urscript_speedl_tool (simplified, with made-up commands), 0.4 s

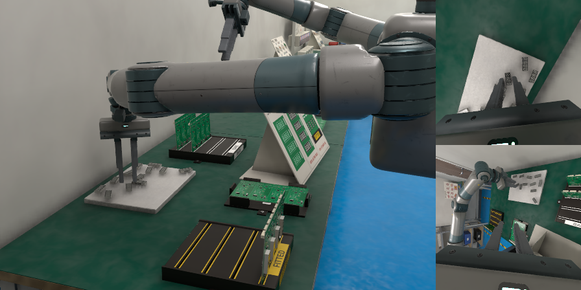R 20 148 1366, -22 71 -67, 22 71 67, 30. L -243 463 1155, 0 100 0, -98 0 -22, 24. Base. Camera 516, 0 30 95, 100 -1 0

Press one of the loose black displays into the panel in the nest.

right: speedl(in_tool([0.000, 0.000, 0.000, 0.00, 0.00, 0.00]), a=5)
right: rq_move(196)
left: speedl(in_tool([0.001, 0.000, 0.034, 0.00, 0.00, 0.00]), a=5)
left: rq_move(207)
set_base([0.000, 0.000, 0.000])
